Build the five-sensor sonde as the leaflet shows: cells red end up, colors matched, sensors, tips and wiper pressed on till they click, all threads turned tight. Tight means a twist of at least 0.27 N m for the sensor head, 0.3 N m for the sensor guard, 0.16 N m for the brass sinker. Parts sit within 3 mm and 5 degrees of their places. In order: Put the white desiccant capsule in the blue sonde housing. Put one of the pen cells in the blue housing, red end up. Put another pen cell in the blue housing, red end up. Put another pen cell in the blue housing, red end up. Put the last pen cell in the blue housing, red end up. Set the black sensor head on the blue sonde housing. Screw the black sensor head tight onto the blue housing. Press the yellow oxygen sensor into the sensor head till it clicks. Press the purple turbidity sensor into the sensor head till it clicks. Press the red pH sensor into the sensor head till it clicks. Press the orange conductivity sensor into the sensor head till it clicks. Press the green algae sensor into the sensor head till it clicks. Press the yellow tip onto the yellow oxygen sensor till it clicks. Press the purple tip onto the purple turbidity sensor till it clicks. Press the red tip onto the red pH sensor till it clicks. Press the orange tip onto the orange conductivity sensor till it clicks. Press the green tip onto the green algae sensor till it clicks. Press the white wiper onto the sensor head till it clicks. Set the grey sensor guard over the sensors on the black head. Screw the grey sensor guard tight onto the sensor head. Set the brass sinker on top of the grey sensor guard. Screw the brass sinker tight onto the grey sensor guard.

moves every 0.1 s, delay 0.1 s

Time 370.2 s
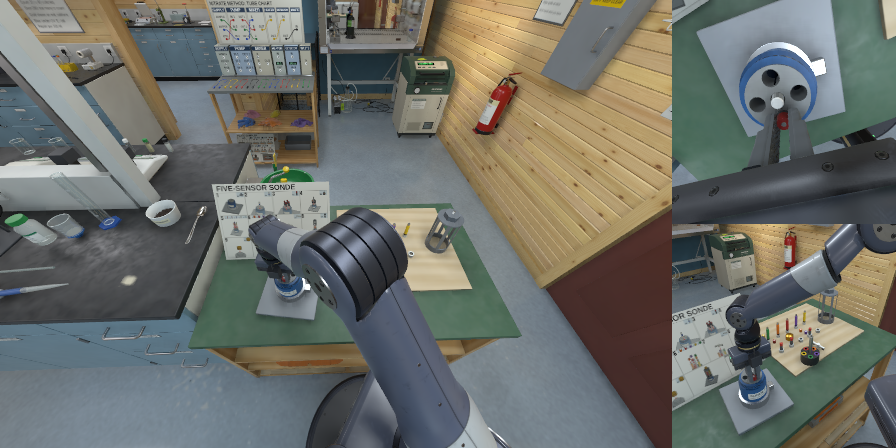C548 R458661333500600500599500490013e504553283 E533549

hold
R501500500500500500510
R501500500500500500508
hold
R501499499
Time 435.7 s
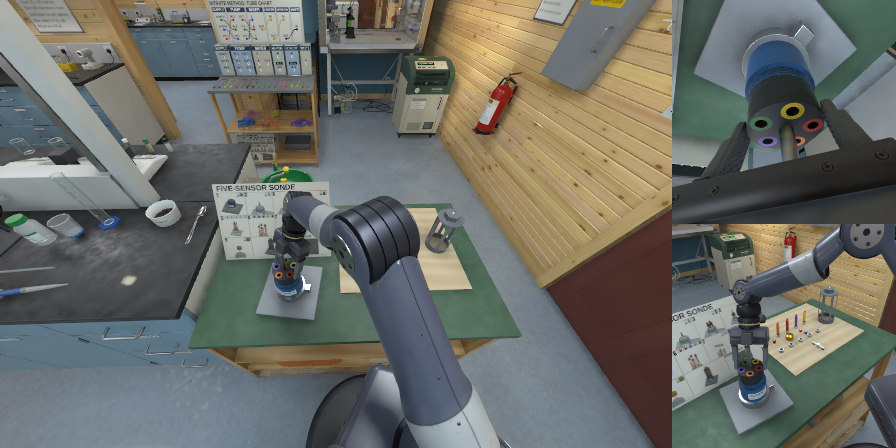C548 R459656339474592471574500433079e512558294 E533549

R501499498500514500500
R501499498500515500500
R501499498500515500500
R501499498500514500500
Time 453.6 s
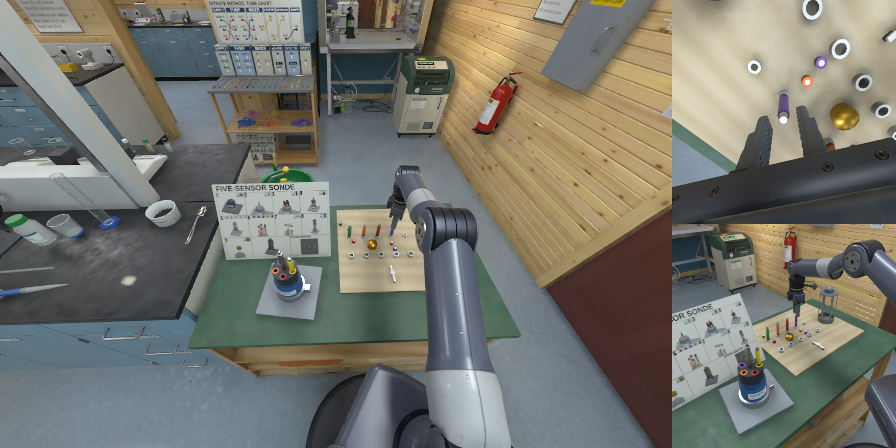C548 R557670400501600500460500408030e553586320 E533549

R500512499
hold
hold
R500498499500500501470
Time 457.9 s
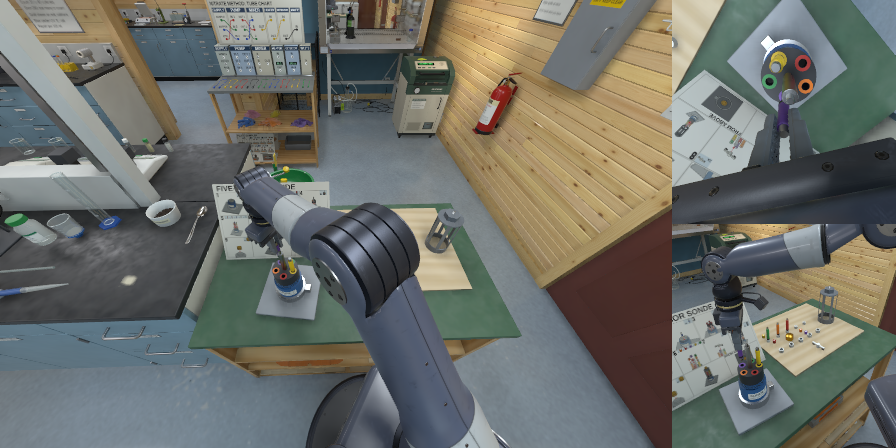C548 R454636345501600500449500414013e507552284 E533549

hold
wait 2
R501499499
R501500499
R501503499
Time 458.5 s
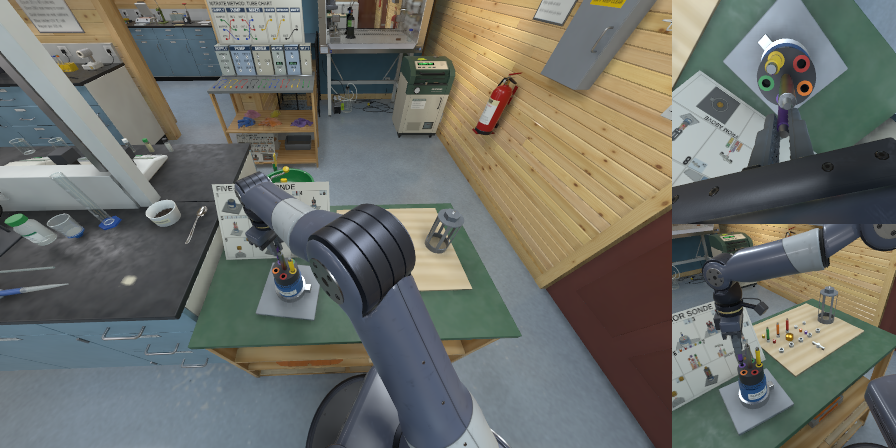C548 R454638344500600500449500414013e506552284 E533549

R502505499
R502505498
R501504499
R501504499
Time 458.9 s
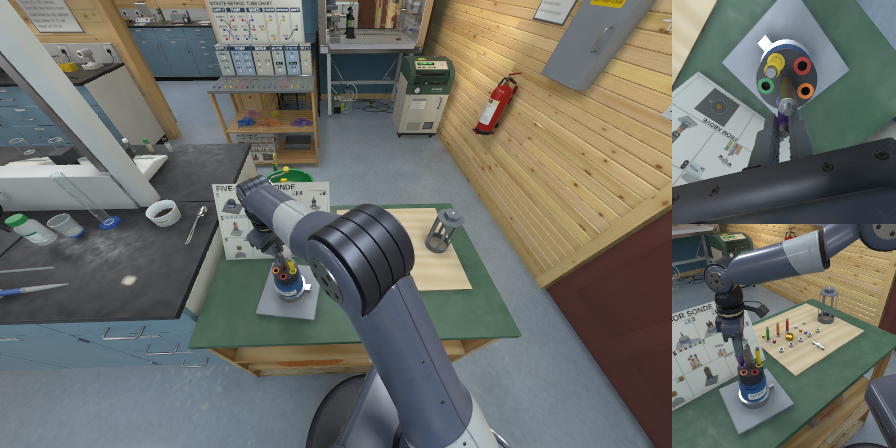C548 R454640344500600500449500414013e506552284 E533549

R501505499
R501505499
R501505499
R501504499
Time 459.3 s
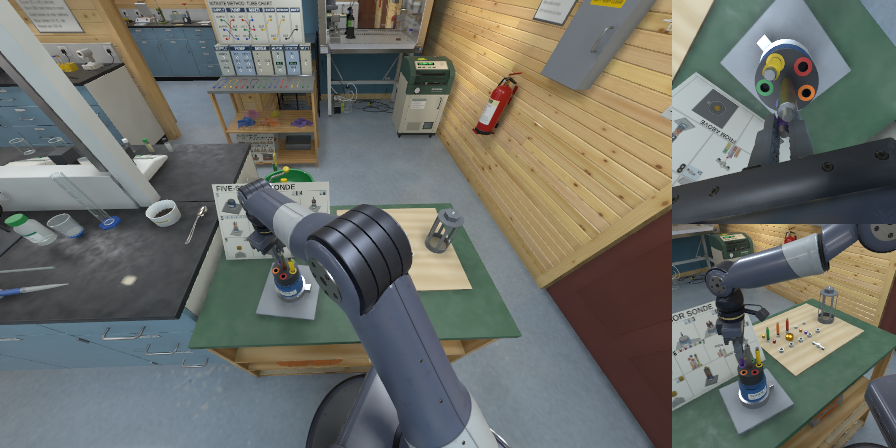C548 R454642344500600500449500414013e506553285 E533549

R501505499
R501507499
R501508499
R501510499
R501511499
R501512499
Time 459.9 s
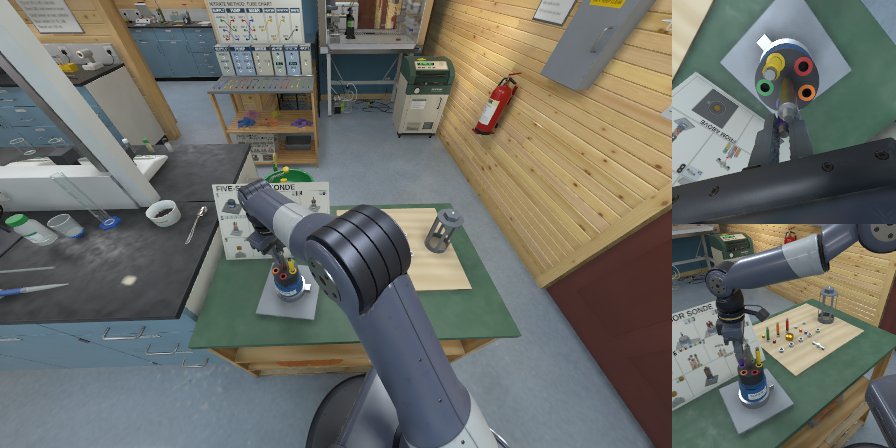C548 R454643345500600500449500414013e505553285 E533549

R501499500
R501499499
hold
hold
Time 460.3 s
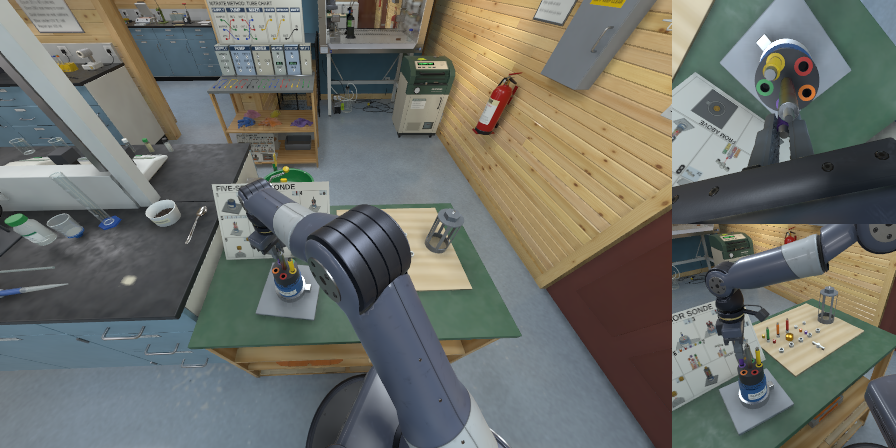C548 R454643344500600500449500414013e506553285 E533549

hold
hold
R501497499
R501496499
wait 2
R501497498500500500510
R501498498
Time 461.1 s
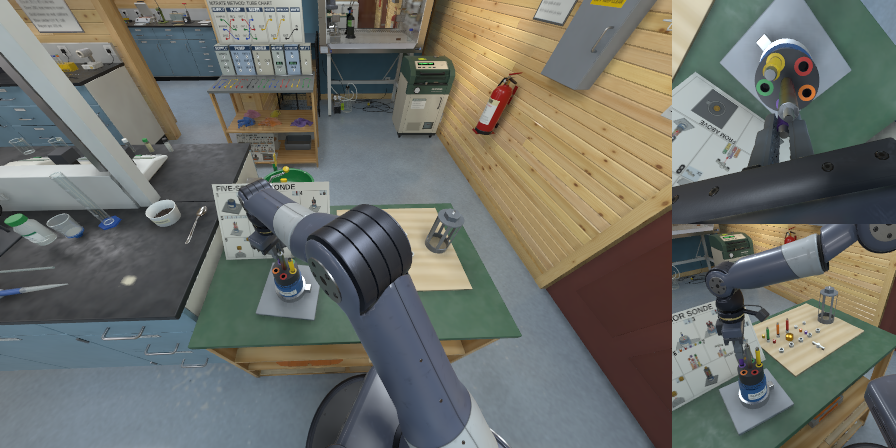C548 R454643344500600500449500414013e506553284 E533549

hold
hold
hold
hold
R501500500
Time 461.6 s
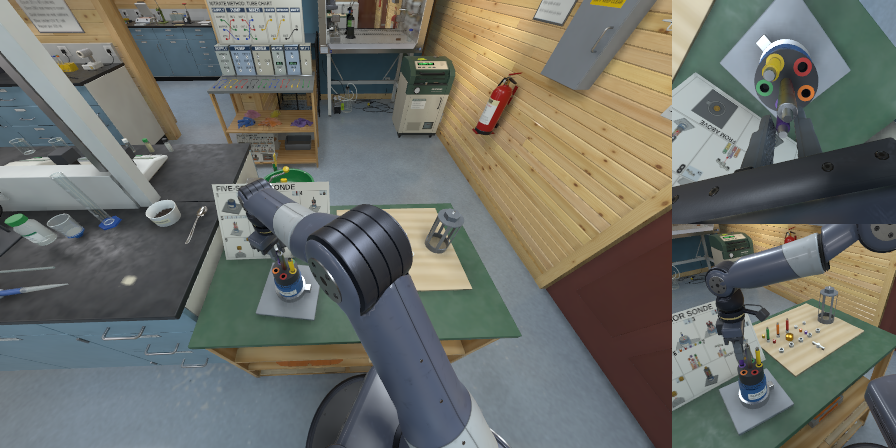C548 R454642344500600500449500414023e506553284 E533549

hold
hold
hold
R501487499
R501475499
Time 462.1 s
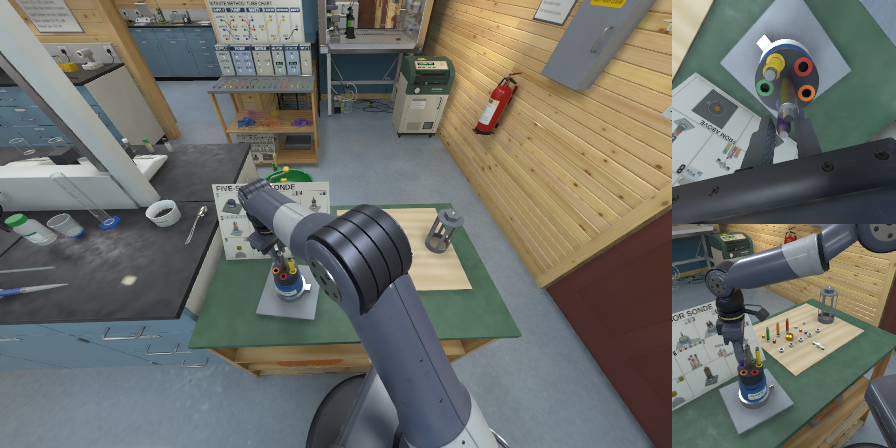C548 R454642344500600500449500414023e506553285 E533549

R502467500500499500500
R506467501500497500507
R522475506500492500500
R540487511500488500500
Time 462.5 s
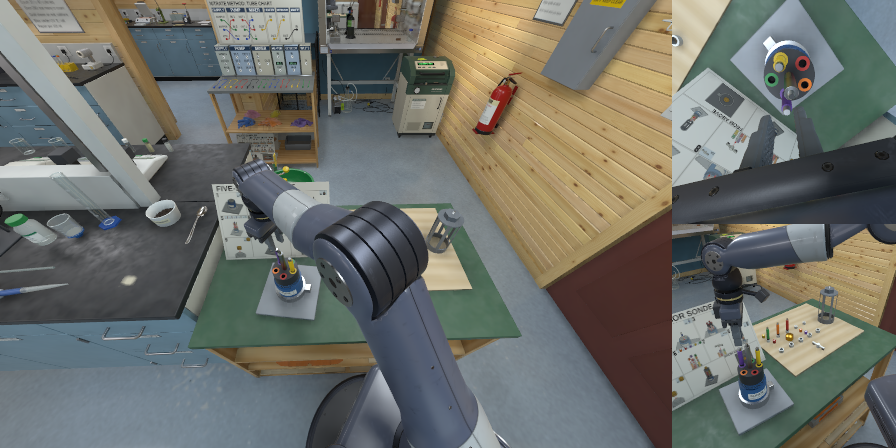C548 R457629345500600500452500412029e508550282 E533549

R549500514500486500500
R551509515500485500500
R551514515500485500500
R551516515500485500500
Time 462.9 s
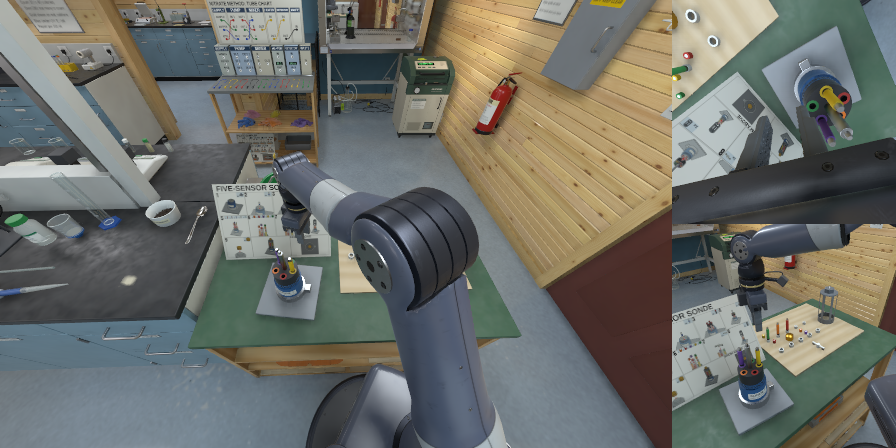C548 R478630352500600500472500404030e518545283 E533549

R549517517500485500500
R549518520500485500500
R546518523500486499500
R545518525500485499500
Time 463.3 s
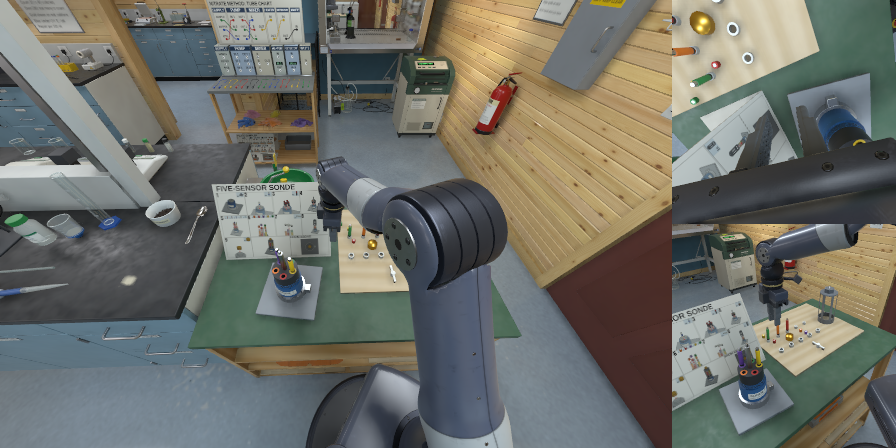C548 R499638360500600500495500400030e527545287 E533549

R543518528500485500500
R542518530500485500500
R540518533500485500500
R539517535501485500500
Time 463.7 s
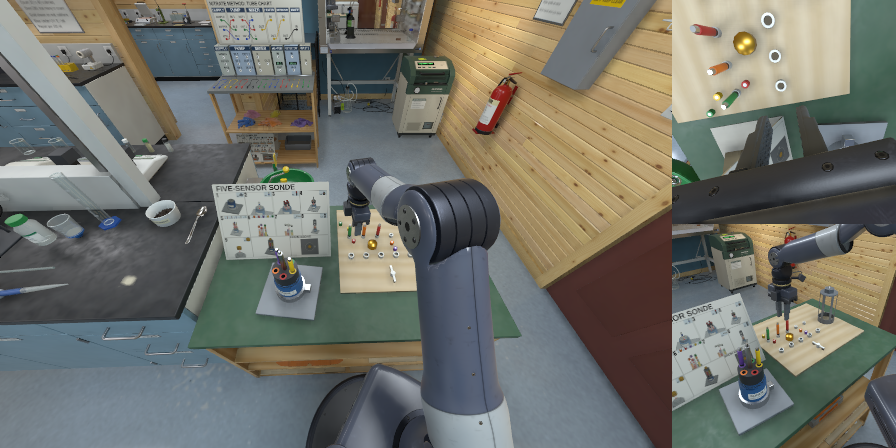C548 R517646374500600499518499402030e534552297 E533549

R538517536501485500500
R536517536500486500500
R535520536500486500500
R532522532501486500500
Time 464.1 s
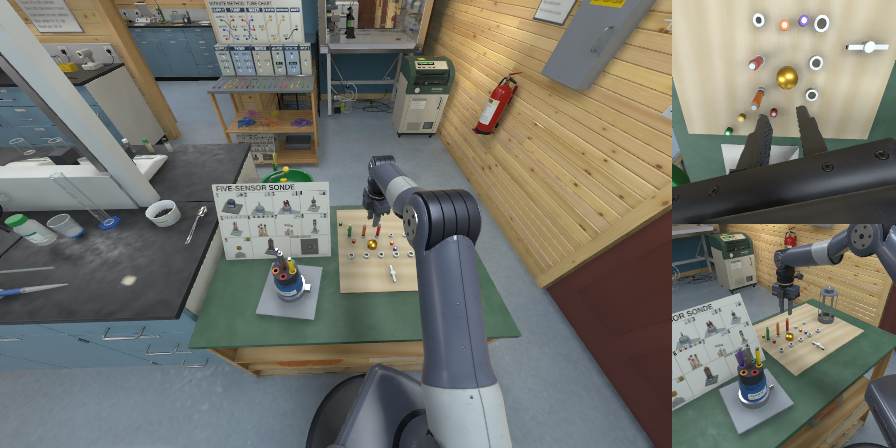C548 R534654390499600499539499408030e541566310 E533549

R522525522501489499500
R512525512501493499500
R505516504501497500500
R502505500
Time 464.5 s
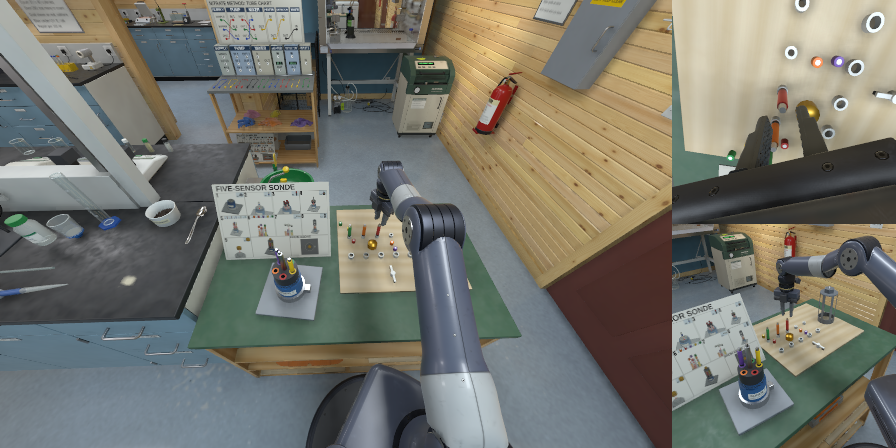C548 R542665399500600499552499415030e545581318 E533549

hold
hold
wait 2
R500509499
R500519499
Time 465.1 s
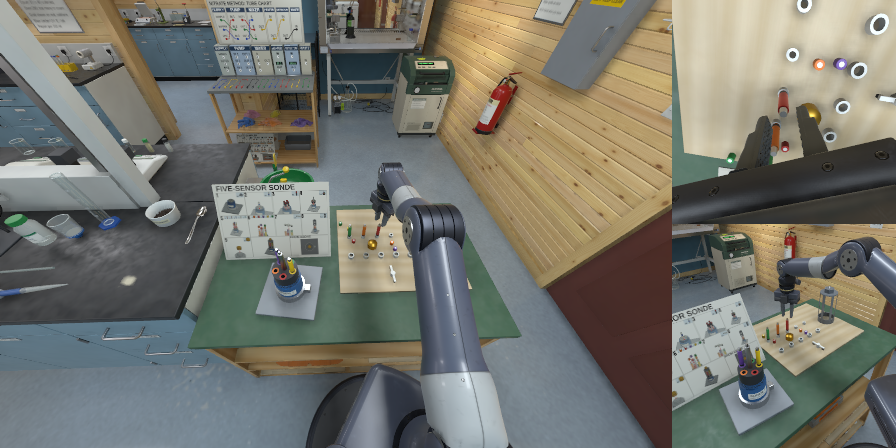C548 R542666399500600500552500415030e546582318 E533549

R500523499
R500519499
R500512499
hold
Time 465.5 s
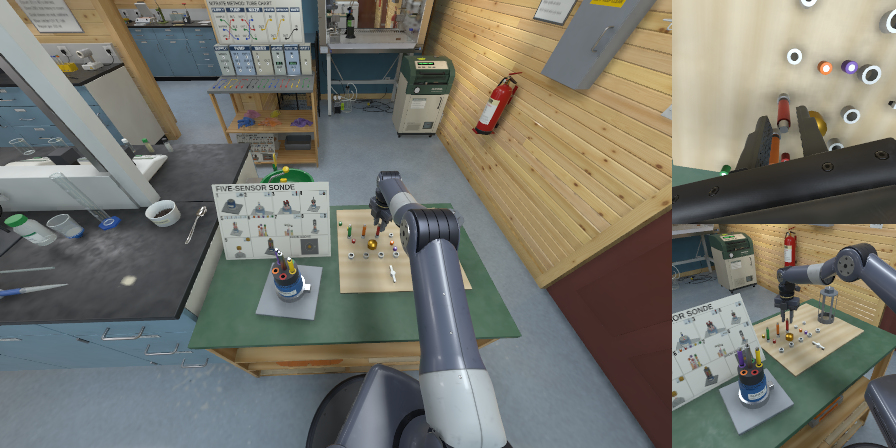C548 R542675399500600500552500415030e546587320 E533549

hold
R500499498500499500470
hold
R500499499500500500500
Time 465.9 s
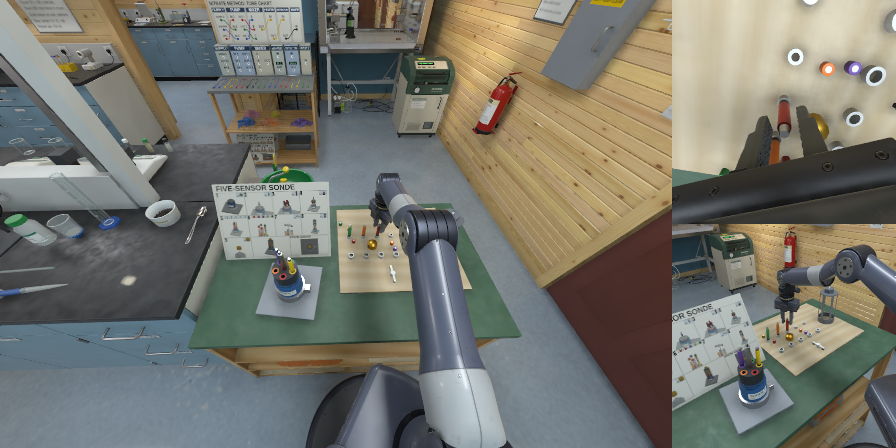C548 R542676399500600500553500415028e546588320 E533549

hold
hold
hold
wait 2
R501486498500499500500
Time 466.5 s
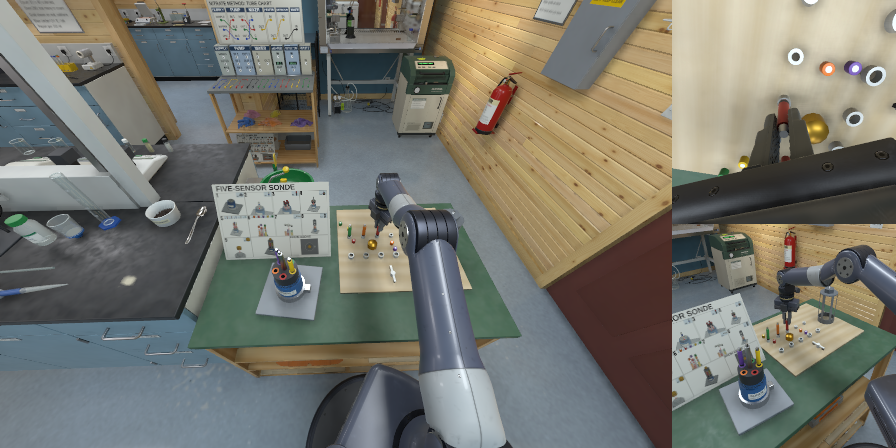C548 R542676400500600500553500415013e545588320 E533549

R500472498500498500500
R499459497500496500500
R498452493500493500500
R496447488500491500500
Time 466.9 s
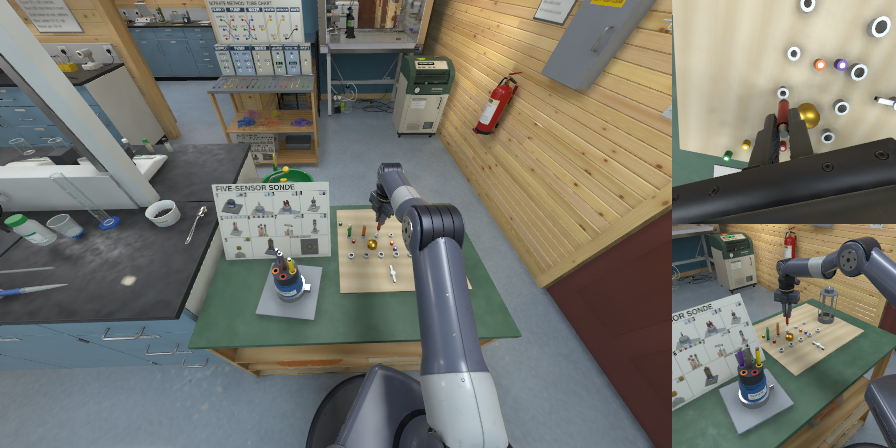C548 R542663399500600500557500418013e545582318 E533549

R493449482500491500500
R490451475500491500500
R488455468499491500500
R486462463499492500500
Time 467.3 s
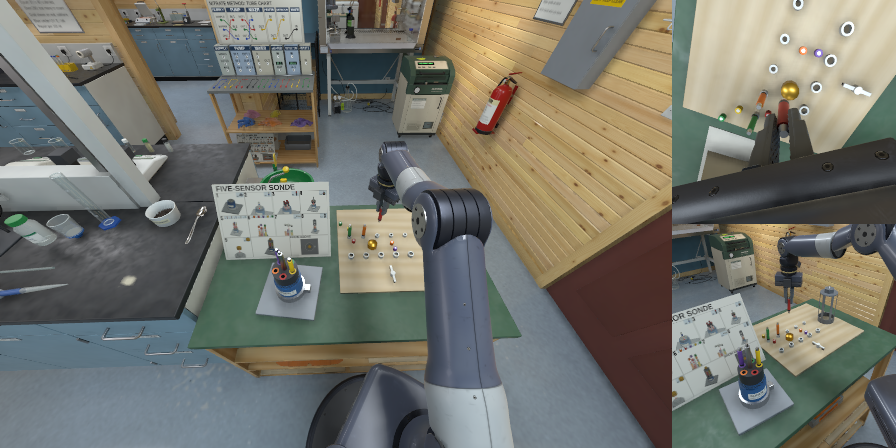C548 R538641390500600500568500426013e544565309 E533549

R484467458500491500500
R482473453500491500500
R480478451499491500500
R480484450499491500500
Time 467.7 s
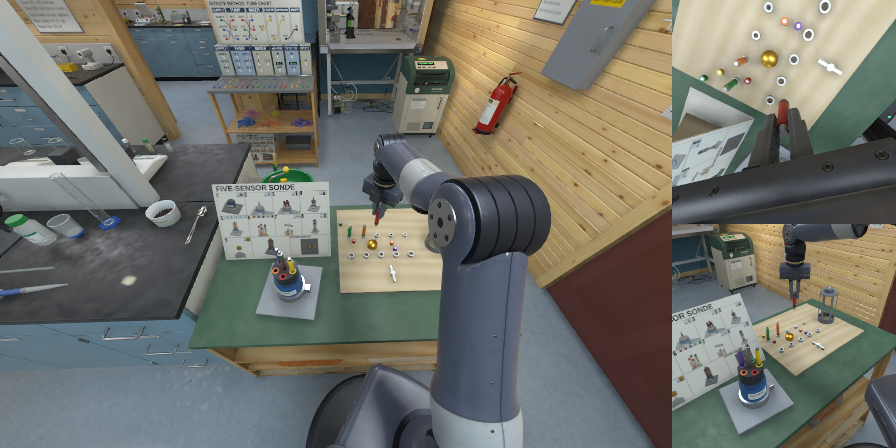C548 R531628372500600501577500436013e541547293 E533549

R480486449499491500500
R480487449500491500500
R480487450500491501500
R479487451499491501500
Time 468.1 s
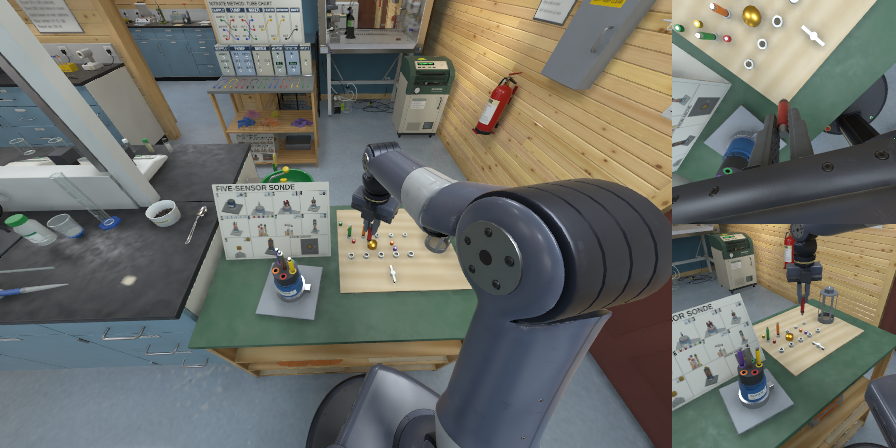C548 R522623350500600501585500448013e540535275 E533549

R476487452499491500500
R469487457499492500500
R463486462499492500500
R456486473500491500500
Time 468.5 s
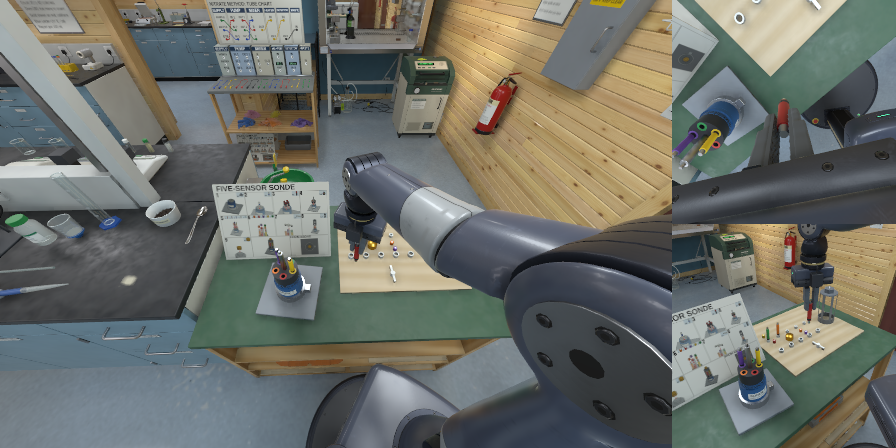C548 R510617330500600500591500459013e539528258 E533549

R451487485500491501500
R448490497499491501500
R446492506499491501500
R446497511500491500500
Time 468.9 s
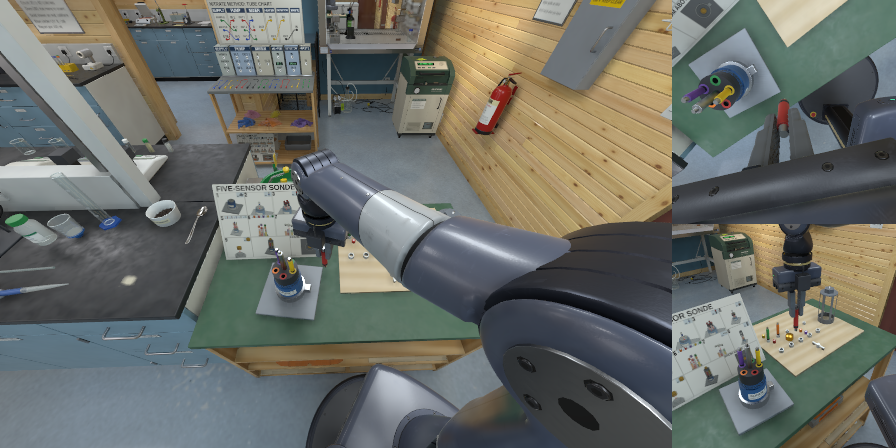C548 R488612325500600500596500473013e534529256 E533549

R448504512500491500500
R452515512500491501500
R457527511500491501500
R469538508501491501500
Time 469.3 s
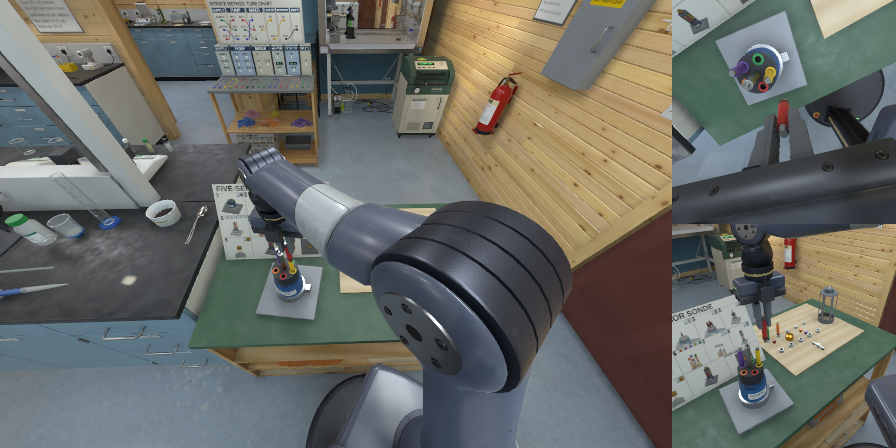C548 R466616330501600499599499486013e521535267 E533549

R481545504501492501500
R492542502500494501500
R498535501500496501500
R501520500
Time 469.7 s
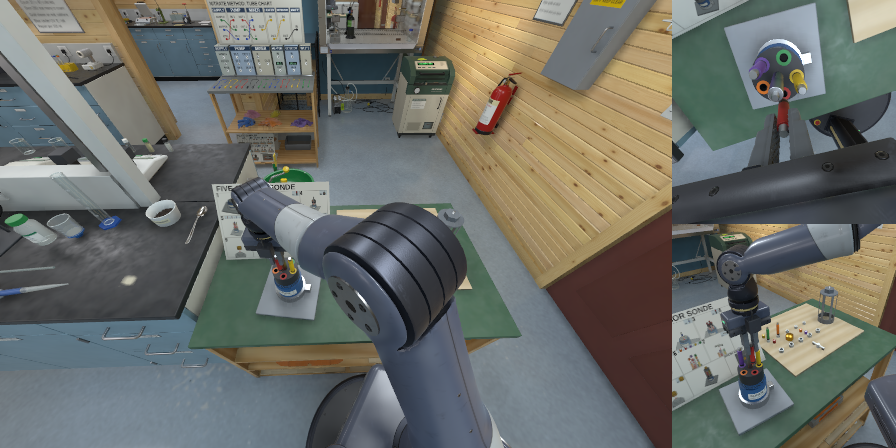C548 R458634332500600499600500497013e512543274 E533549

R501507499500499500500
hold
hold
hold
R501500499
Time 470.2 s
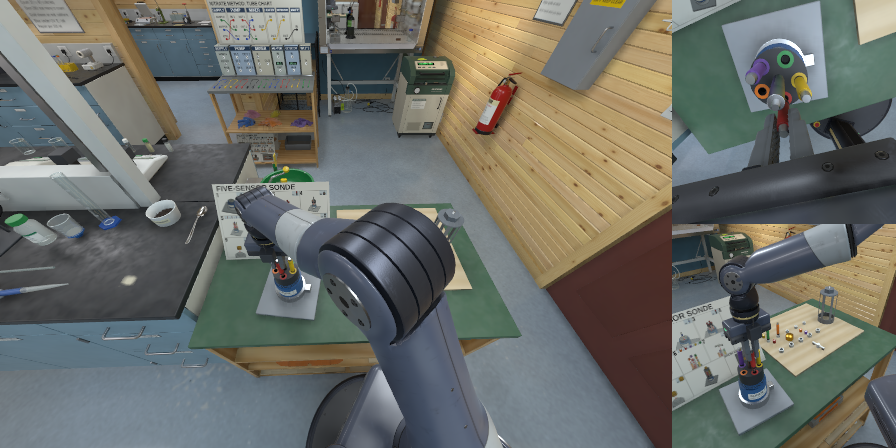C548 R458638332500600500600500498013e510544276 E533549

R501503499
R501505500
R502505500
R502504499
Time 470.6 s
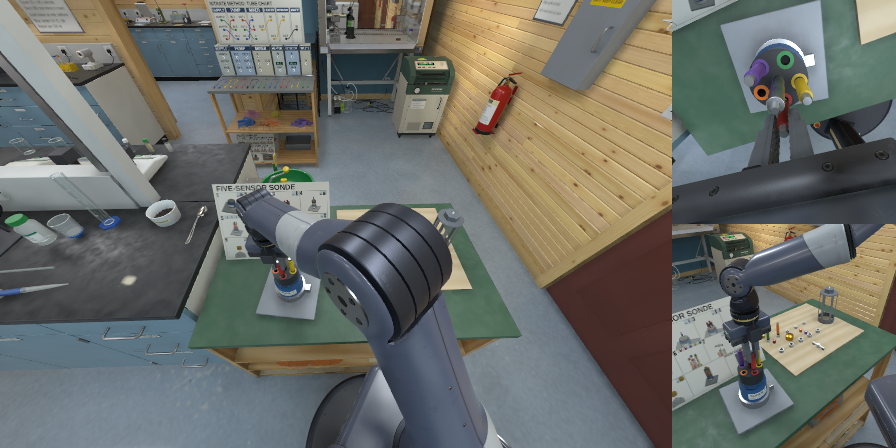C548 R458640332500600499600500498013e510544276 E533549

R501504499
R500505499
R501505499
R501505500
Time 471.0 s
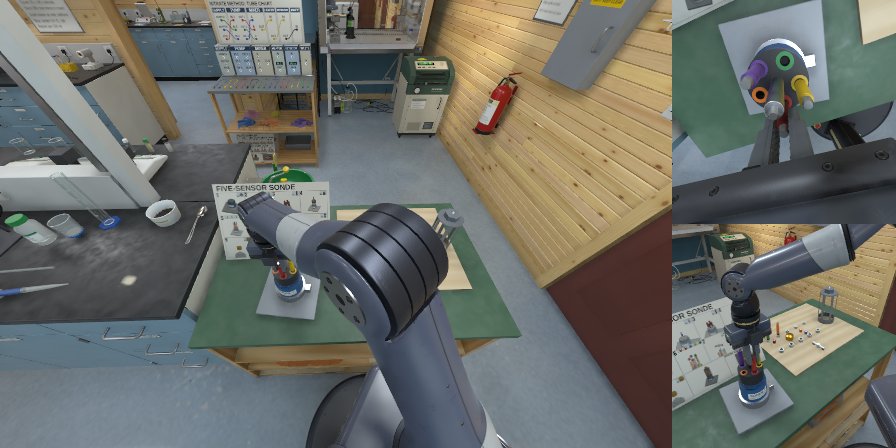C548 R458642332500600500600500498013e510545277 E533549

R501504500
R501505500
R501506499
R501507499
R501509499
R501510499
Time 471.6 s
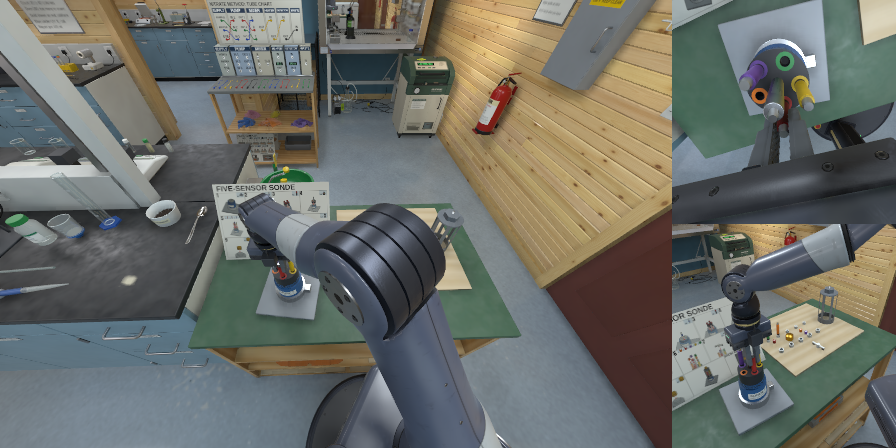C548 R458643332500600500600500498013e509545277 E533549

R501499500
hold
hold
hold
